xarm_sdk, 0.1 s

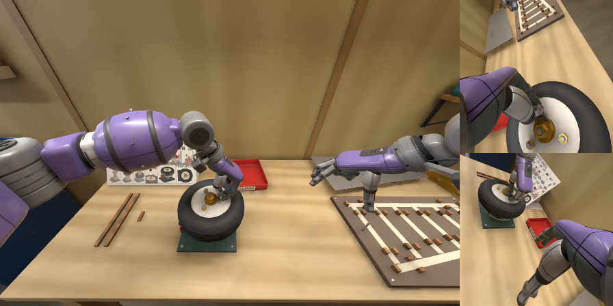R 416 -265 1070, 0 0 -100, 70 71 0, 96, tips 15 -12 123, 23 106 124, 6 106 125, -10 40 66. L 468 21 998, -7 25 -97, -26 93 26, 0, tips 19 -45 121, 17 -59 126, 5 -46 121, -10 -43 55. Base. Head 0 34. Camera 163 0 1359, 83 0 -56, 0 -100 0
right.set_servo_cartesian([415.5, -265.3, 1070.1, 179.9, 0.2, 135.2])
right.set_gripper_position(850)
right.move_thumb(15.3, -12.2, 122.9)
right.move_index(23.5, 106.0, 124.1)
right.move_middle(6.2, 106.4, 125.5)
right.move_ring(-9.7, 40.5, 66.0)
left.set_servo_cartesian([467.7, 21.0, 997.5, 165.2, 0.2, -164.2])
left.set_gripper_position(0)
left.move_thumb(18.8, -44.9, 121.1)
left.move_index(17.5, -58.6, 125.5)
left.move_middle(5.0, -45.7, 120.7)
left.move_ring(-10.0, -43.1, 55.5)
base.move(0.0, 0.0, 0.0)
head.move(0.1, 34.4)

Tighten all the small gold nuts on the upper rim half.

right.set_servo_cartesian([416.1, -265.6, 1069.7, 179.9, 0.2, 135.2])
right.move_thumb(15.0, -12.0, 122.8)
right.move_index(23.4, 106.3, 124.5)
right.move_middle(6.7, 106.8, 125.3)
right.move_ring(-9.7, 40.5, 65.9)
left.set_servo_cartesian([468.6, 22.2, 993.8, 165.1, 0.2, -161.7])
left.move_thumb(17.2, -66.2, 110.2)
left.move_index(19.9, -39.2, 117.9)
left.move_middle(5.5, -44.8, 119.7)
left.move_ring(-10.0, -43.2, 55.4)
